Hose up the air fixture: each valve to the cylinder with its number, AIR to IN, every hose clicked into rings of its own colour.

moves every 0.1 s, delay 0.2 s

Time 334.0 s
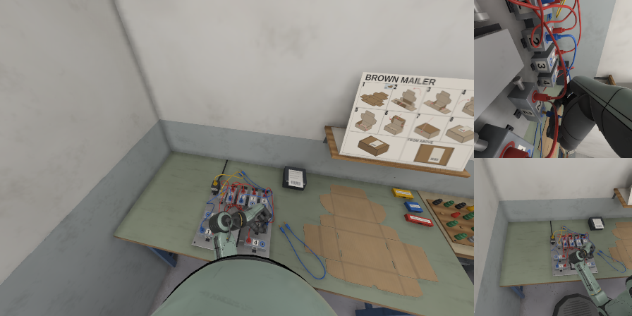C546 R536690331571565474537497593000t519543629i525566633m508554576r486552567e505668235 E507546

Rt506526484i506473479
hold
hold
hold
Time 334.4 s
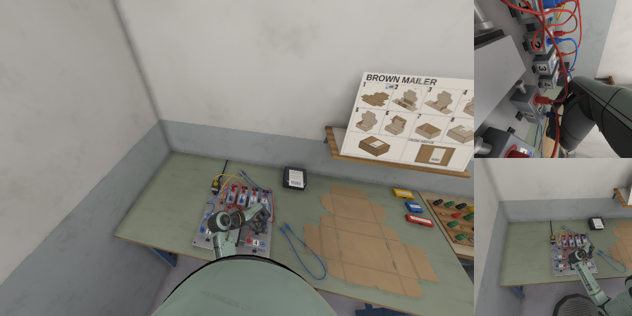C546 R535691332571565474537497593000t520543629i525567633m508554576r486552567e506668235 E507546

hold
hold
hold
hold
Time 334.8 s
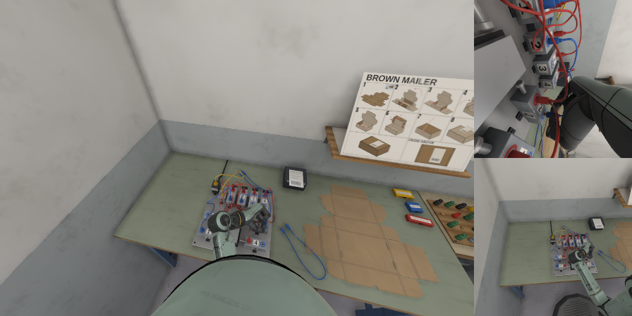C546 R535691332571565474537497593000t520543629i524567633m508554576r486552567e506668235 E507546

hold
hold
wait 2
R500499499
R500500499
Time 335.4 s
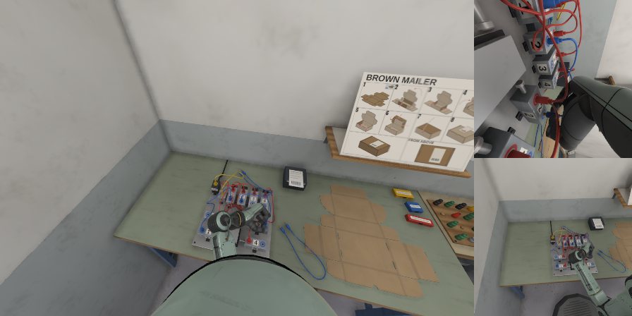C546 R535691332571565474537497593000t520543629i524567633m508554576r486552567e506668235 E507546

hold
R499502500
R499503500
R499504499
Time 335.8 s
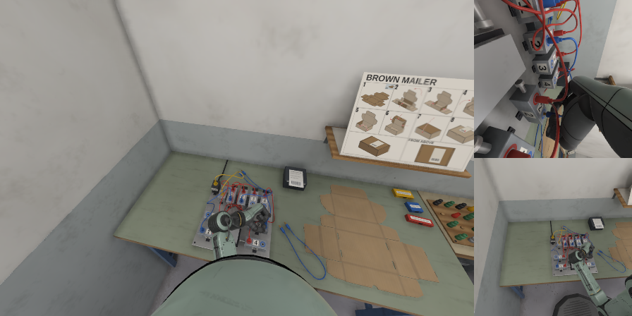C546 R536691332571565474537497593000t520543629i524567633m508554576r486552567e506668235 E507546

R499504499
hold
hold
hold
